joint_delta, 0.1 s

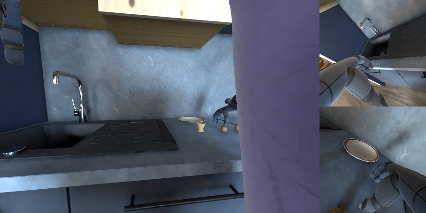R joints -5 59 57 68 55 -74 -3, 321 -800 33, 12 11 -99, 72 -70 1, 59, tips 17 2 106, 26 77 107, 7 77 107. L joints 108 -1 -68 104 68 -116 94, 409 -61 249, -1 0 -100, -100 0 1, 83, tips 17 11 104, 26 -92 107, 7 -92 107. Torso joints 309. Head -52 6. Camera 217 -74 193, 62 -78 -10, -78 -62 0

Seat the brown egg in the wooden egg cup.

R484510496536456481562501t500500500i500500500m500500500 E499500
